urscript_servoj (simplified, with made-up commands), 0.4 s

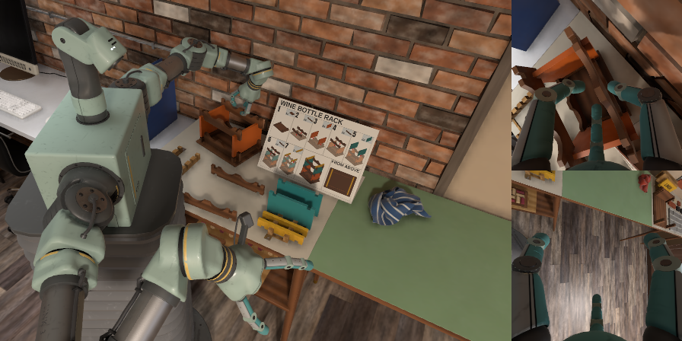R joints 53 82 -25 141 113 -92 137, 408 -306 397, 61 26 -75, 56 -81 18, 142, tips 0 -82 147, 71 41 147, -71 41 147. L joints 92 72 -112 65 -137 106 8, 368 709 181, -30 35 -89, 70 71 4, 40, tips 0 27 147, 24 -14 146, -25 -14 146. Torso joints 497. Base. Camera 323 -710 1020, 7 76 -64, 100 -4 6
right: servoj([0.9211, 1.4269, -0.4332, 2.4648, 1.9657, -1.6045, 2.3901])
right: rq_move(0)
right: set_thumb([0.000, -0.082, 0.147])
right: set_index([0.071, 0.041, 0.147])
right: set_middle([-0.071, 0.041, 0.147])
left: servoj([1.6049, 1.2623, -1.9582, 1.1361, -2.3905, 1.8453, 0.1379])
left: rq_move(183)
left: set_thumb([0.000, 0.027, 0.147])
left: set_index([0.024, -0.014, 0.146])
left: set_middle([-0.025, -0.014, 0.146])
set_torso([0.497])
set_base([0.000, 0.000, 0.0000])

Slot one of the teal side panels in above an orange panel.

right: servoj([0.9212, 1.4258, -0.4337, 2.4638, 1.9654, -1.6053, 2.3900])
left: servoj([1.8291, 1.3199, -2.0091, 1.4546, -2.5809, 2.0234, -0.0313])
left: rq_move(184)
left: set_thumb([0.000, 0.027, 0.146])
left: set_index([0.024, -0.013, 0.146])
left: set_middle([-0.024, -0.014, 0.146])
set_base([0.000, 0.000, -0.0002])
